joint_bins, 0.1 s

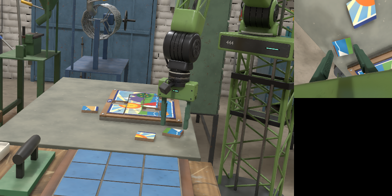R joints -12 60 98 0 21 -11, 876 167 17, 0 0 -100, 39 -92 0, 60. Torso joints 816. Base. Camera 1869 878 391, -75 -62 -24, -65 75 8

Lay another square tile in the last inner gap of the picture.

128 129 128 128 128 128 147 128 128 128 128
